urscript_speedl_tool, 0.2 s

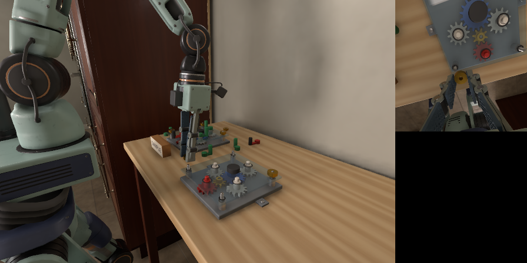R -37 231 509, -11 99 -5, 48 1 -88, 25. Base. Camera 332, -1 32 95, 100 4 0

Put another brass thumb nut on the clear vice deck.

speedl(in_tool([-0.030, 0.133, 0.003, 0.02, 0.02, 0.26]), a=5)
rq_move(225)
set_base([0.000, 0.000, 0.00])
